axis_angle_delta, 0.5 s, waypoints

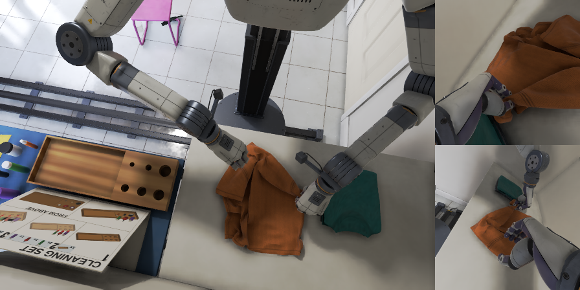R 379 -53 122, 0 0 -100, 26 96 0, 40, tips 15 19 124, 21 75 125, 4 74 125, -13 75 121, -28 77 109. L 467 200 38, -16 6 -99, -92 34 17, 0, tips 16 -37 125, 22 -51 126, 6 -51 126, -12 -47 122, -27 -49 109. Base. Camera 600 -39 893, -29 -8 -95, -19 98 -2

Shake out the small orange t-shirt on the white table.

right gripper: 4.1; thumb: 0.0 0.0 0.0; index: 0.0 0.0 0.0; middle: 0.0 0.0 0.1; ring: 0.0 -0.1 0.0; little: 0.1 0.0 0.0
left position: 0.0 0.0 0.0; gripper: 5.3; thumb: -0.1 2.6 -0.1; index: -0.2 -2.9 -0.1; middle: -0.2 -2.8 -0.1; ring: 0.0 -3.3 0.0; little: -0.2 -2.9 0.1
base: 0.0 0.0 0.0
